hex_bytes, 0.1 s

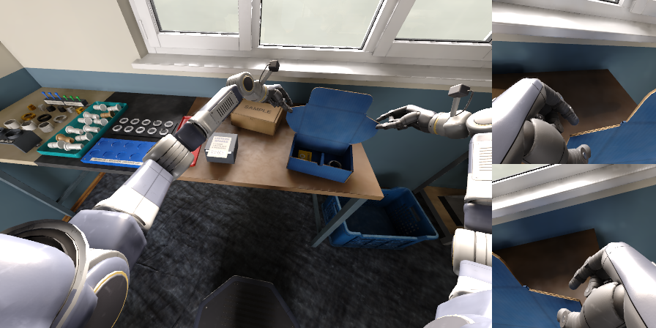R 470 385 507, -69 64 35, 45 0 89, 15, tips 15 25 125, 15 68 125, 6 43 74, -10 40 66, -21 39 60. L 169 385 609, 75 64 -15, -19 -1 -98, 16, tips 15 -25 124, 15 -68 125, 6 -44 74, -10 -40 66, -22 -39 59. Base. Head 10 50. Camera 578, 0 77 64, 100 0 0

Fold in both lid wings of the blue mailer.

7F980384A800800800D76800800800800800800800800800800800800800800800805800846800800800D58800800800800800800800800800800800800800800800800800800800800
